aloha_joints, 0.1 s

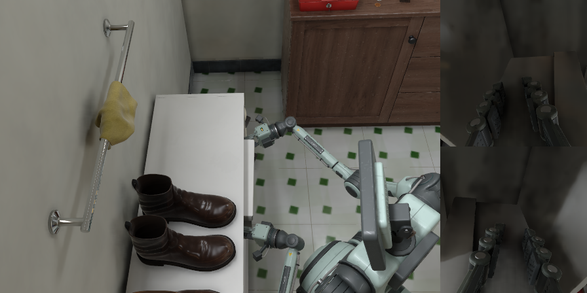R joints 38 7 -2 62 -104 68 23, 755 -54 92, 44 86 -26, -19 -19 -96, 26. L joints 9 30 -49 129 -45 -91 -14, 521 191 90, 87 39 -30, 23 22 95, 26. Torso joints 163. Camera -53 632 1562, 47 -36 -81, -68 -73 -7
[0.152, 0.515, -0.852, 2.252, -0.778, -1.585, -0.249, 0.22, 0.667, 0.115, -0.035, 1.090, -1.818, 1.194, 0.399, 0.23, 0.163]

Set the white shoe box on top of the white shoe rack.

[0.195, 0.421, -0.910, 2.276, -0.812, -1.625, -0.325, 0.22, 0.635, 0.164, 0.006, 1.187, -1.789, 1.284, 0.448, 0.23, 0.162]
